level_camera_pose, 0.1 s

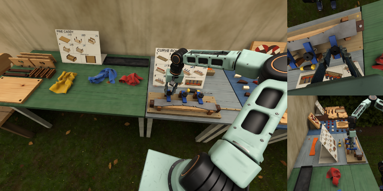R 180 610 496, 0 100 0, -100 0 7, 35. Base. Camera 1528, 0 80 61, 100 0 0
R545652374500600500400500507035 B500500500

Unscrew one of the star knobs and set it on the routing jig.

R545652374498600500401498514046
